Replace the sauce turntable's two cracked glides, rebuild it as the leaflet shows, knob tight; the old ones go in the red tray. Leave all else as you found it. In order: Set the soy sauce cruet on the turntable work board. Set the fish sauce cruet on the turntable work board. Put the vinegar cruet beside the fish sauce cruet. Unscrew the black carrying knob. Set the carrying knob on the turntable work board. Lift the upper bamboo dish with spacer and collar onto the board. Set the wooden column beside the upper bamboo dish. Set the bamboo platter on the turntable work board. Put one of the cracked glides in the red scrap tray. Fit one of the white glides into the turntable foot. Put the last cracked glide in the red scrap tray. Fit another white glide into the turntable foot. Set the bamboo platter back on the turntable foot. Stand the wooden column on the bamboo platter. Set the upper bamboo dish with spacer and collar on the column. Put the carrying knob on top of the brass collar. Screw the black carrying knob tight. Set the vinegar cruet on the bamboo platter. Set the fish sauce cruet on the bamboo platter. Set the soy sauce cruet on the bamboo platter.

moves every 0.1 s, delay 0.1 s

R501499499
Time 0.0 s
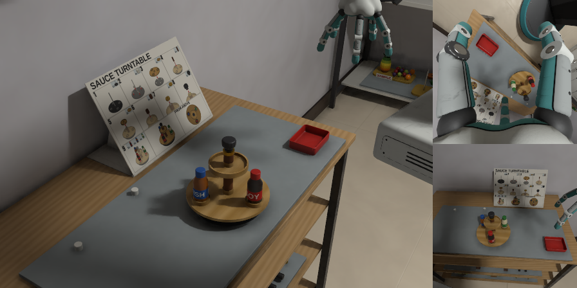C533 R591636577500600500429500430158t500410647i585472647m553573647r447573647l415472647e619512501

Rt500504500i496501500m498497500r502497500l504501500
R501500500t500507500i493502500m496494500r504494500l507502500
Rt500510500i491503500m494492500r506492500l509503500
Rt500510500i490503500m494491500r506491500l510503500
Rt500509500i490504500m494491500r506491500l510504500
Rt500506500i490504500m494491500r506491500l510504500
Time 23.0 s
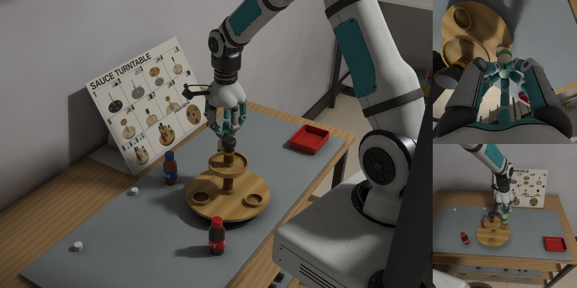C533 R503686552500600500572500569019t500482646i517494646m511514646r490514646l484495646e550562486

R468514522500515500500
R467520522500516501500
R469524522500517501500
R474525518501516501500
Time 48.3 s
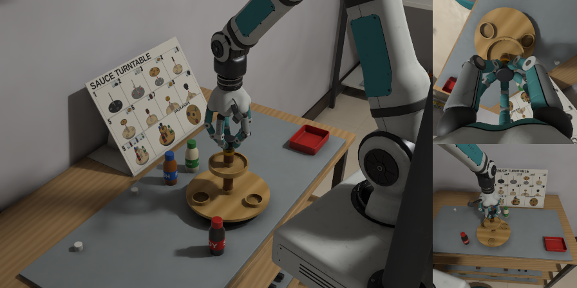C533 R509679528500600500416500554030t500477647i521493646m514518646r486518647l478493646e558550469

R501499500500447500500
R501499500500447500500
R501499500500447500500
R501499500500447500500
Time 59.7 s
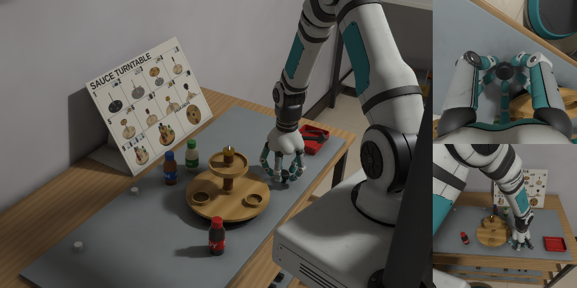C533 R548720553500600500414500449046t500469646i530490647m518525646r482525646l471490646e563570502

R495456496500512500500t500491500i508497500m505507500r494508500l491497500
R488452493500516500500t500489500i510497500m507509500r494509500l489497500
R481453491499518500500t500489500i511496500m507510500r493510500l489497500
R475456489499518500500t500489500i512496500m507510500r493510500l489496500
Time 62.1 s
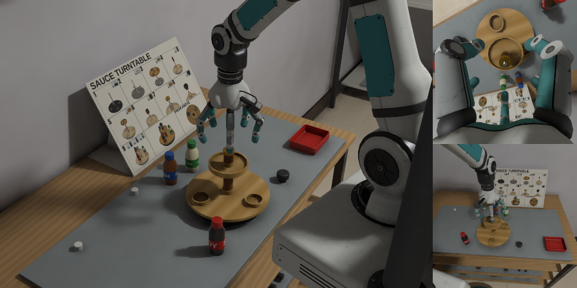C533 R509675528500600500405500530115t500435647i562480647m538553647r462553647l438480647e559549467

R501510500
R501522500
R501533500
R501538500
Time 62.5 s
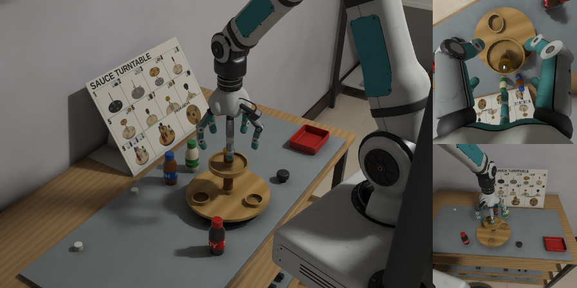C533 R508684528500600500405500530115t500435647i562480647m538553647r462553647l438480647e556551471

R501534499
R502525499t500503500i499501500m499498500r501499500l502501500
R502514499t500506500i496502500m497496500r503496500l505502500
R501506500
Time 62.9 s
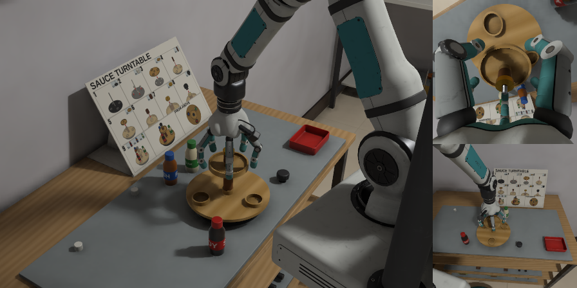C533 R509696528500600500405500530111t500437647i561480647m538552647r462552647l440480647e551556477

R501501500i496501500m497496500r503496500l505502500
Ri496501500m497496500r503496500l505501500
Ri496501500m497496500r503496500l505501500
Rt500504500i496501500m497496500r503496500l505501500
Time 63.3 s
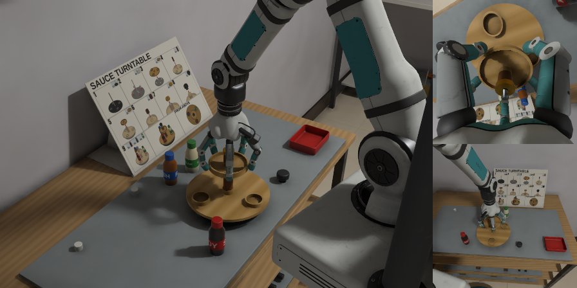C533 R509696528500600500405500530101t500440647i556482647m534547647r466547647l445482647e551556477

Ri495501500m499500500r500499500l500501500
Rt500505500i500500499m500501500l499500500
Rt500503500i495502500m496495500r503495500l506502500
Rt500508499i488504498m492487498r509488498l515505498
R501498500t500513498i480506497m487481496r514481496l522507496
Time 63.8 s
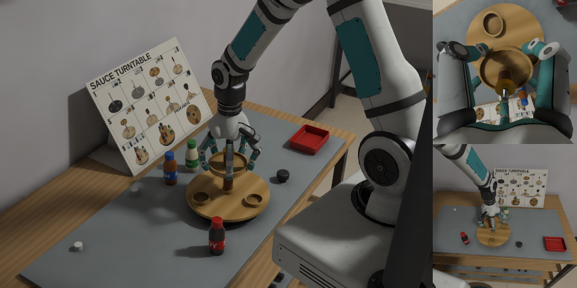C533 R509696528500600500405500530099t500443647i555482647m534547647r466547647l446482647e551556477

R501489500t500514498
R501479500i481507497
R502470499m487484497r512483497
R501465499
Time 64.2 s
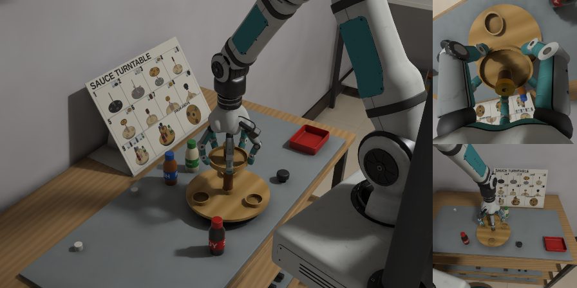C533 R509689528500600500405500530097t500443647i554482646m534546646r467546646l447482646e554553473

R501468500
R501476500
R501487500
hold
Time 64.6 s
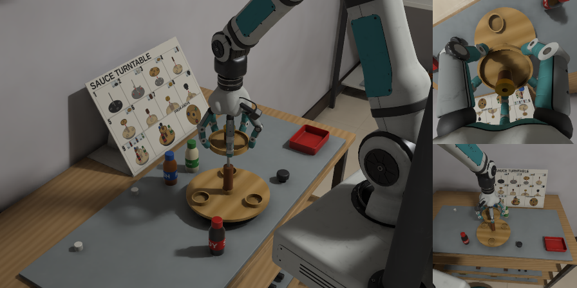C533 R509678528500600500405500530097t500443647i554482646m533546646r467546646l447482646e558549468

hold
hold
R493496497500503500500
R482494495500507500500
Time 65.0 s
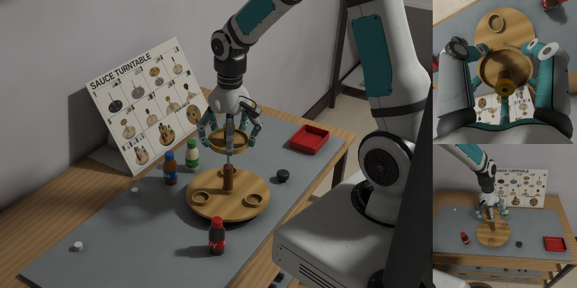C533 R507678527500600500405500532097t500443647i554482646m533546646r467546646l447482646e558550468

R469496491500511500500
R460500488500515501500
R456508486500518501500l519508497
R458517485500518500500
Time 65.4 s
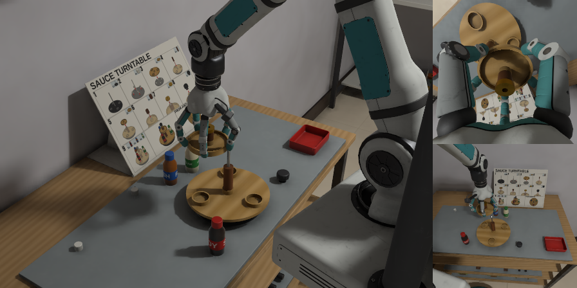C533 R491679523500600500414500551097t500443647i554482646m533546646r467546646l447482646e550553469

R461526485500518500500
R465531486500518501500
R469535486500518501500
R471538487500518501500
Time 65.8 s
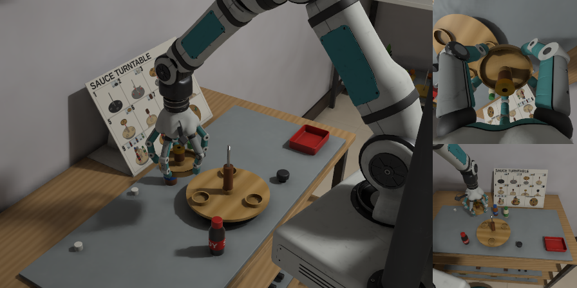C533 R475692516501600500431501573097t500443647i554482646m533546646r467546646l447482646e536561472

R472539488500519501500
R473540488500519501500
R475541489501518501500
R478541491501517501500
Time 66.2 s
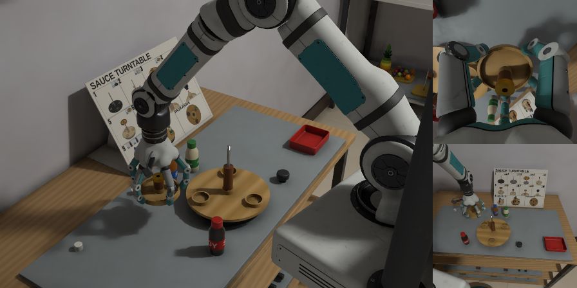C533 R462710511501600500454500589097t500443647i554482646m533546646r467546646l446482646e523574474

R484538493500516501500
R490533496500513502500i482508497m487484497r511483497
R495523498500507501500
R499514500500503501500t500510499i486506498m490488498r509487498l515506498
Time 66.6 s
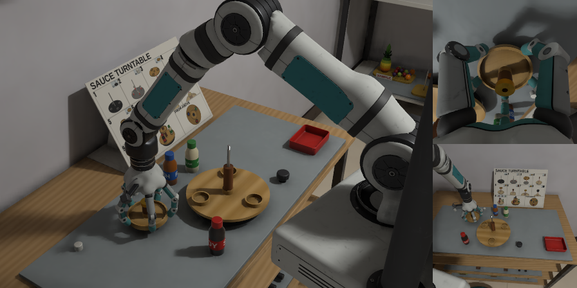C533 R456725508501600500472500596097t500443647i554483646m533546646r467546646l446482646e515585476

R501506500t500503500i495502500m497496500r503496500l505502500
Rt500499500i500499500m501500500r500501500l499500500
Ri501499500m501500500
Rt500499500m501500500
Rt500499500i501500500r499500500l499500500
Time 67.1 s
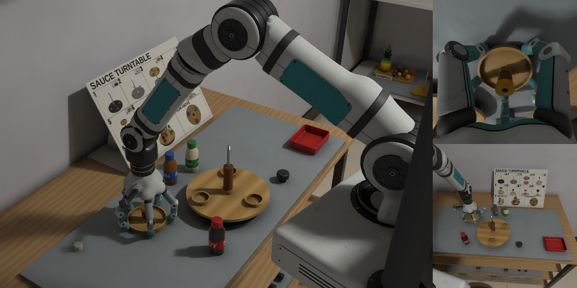C533 R456727508500600500473500596102t500441647i556482647m535548647r465548647l444481647e515586477

Rt500497500i503499500m502502500r499502500l497499500
Rt500493500i507498500m504506500r496505500l493498500
Rm504506500r496506500l493498500
Rr497504500l495499500
Rl498500500
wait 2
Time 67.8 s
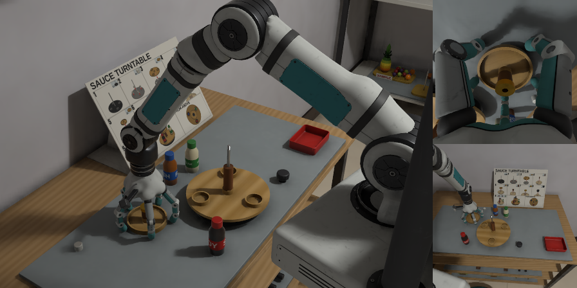C533 R456727508500600500473500596115t500435647i562480647m539553647r462553647l438480647e515586477

hold
R502489500
R502478500500501500500t500503500i498501500m499499500r501498500l502500500
R504468501500504500500t500506500i495502500m497496500r503496500l505502500
R507462502500506500500t500509500i492503500m495493500r505493500l508503500
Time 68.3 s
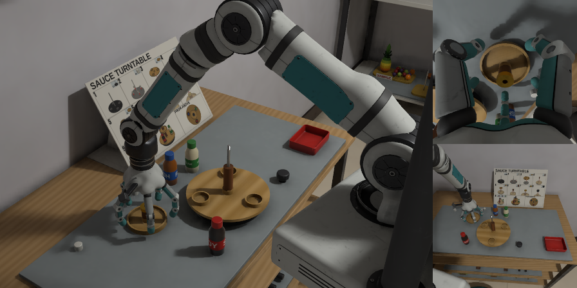C533 R457719509500600500475500597112t500437647i561480647m538552647r463552647l439480647e518581475

R511459504500508500500t500510500i490503500m493491500r506491500l510503500
R516460505500508500500i489503500m493490500r507490500l511503500
R520463506500508500500t500507500i488504500m493490500r507490500l511504500
R524465508500508499500t500508500i489504500m493490500r507490500l511504500
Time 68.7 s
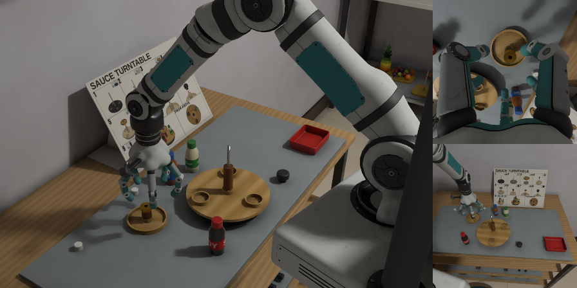C533 R463702511499600501487499599088t500447647i549484647m531542647r470541647l451484647e527569472

R528468510500508499500t500510500i489504500m493490500r507490500l511504500
R531470510499508500500t500511500i489504500m493490500r507490500l512504500
R533474511499508500500t500511500i488503500m493490500r507490500l512504500
R534476512500508500500t500511500i488503500m493490500r507490500l512504500
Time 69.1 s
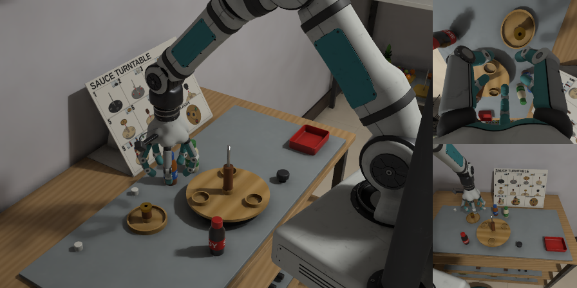C533 R475689515499600500499500600061t500459647i537488647m523531647r478530647l464488647e539559471

R536479512500508499500t500511500i488503500m493490500r507491500l511503500
R537480512500509499500t500511500i495502500m497496500r503496500l505502500
R538482513500509500500t500505500i495502500m497496500r503496500l505501500
R538484513500508500500i498501499m499499499r501498499l502501499
